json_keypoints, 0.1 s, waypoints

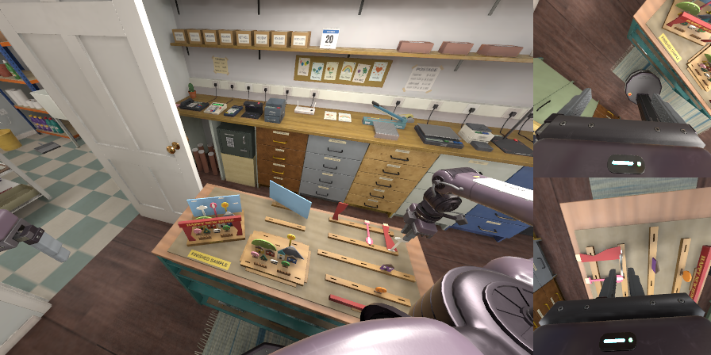R 260 -659 154, 0 0 -100, -77 64 0, 20. L 418 344 431, 0 0 -100, -1 -100 0, 110. Base. Head -22 42. Camera 119 -21 776, 69 -28 -67, -38 -93 0
{"right": {"points": [259.1, -659.3, 274.4, 275.2, -672.2, 154.4, 244.0, -646.5, 154.3]}, "left": {"points": [418.1, 344.2, 550.7, 418.1, 278.8, 430.9, 418.8, 408.8, 430.5]}, "base": [0.0, 0.0, 0.000], "head": [-0.388, 0.735]}

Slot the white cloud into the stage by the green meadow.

{"right": {"points": [258.5, -661.5, 272.4, 274.7, -673.8, 152.4, 243.1, -648.5, 152.4]}, "left": {"points": [418.3, 343.7, 551.0, 418.3, 278.5, 431.1, 419.0, 408.5, 430.9]}, "base": [0.4, 0.1, 0.000], "head": [-0.381, 0.735]}
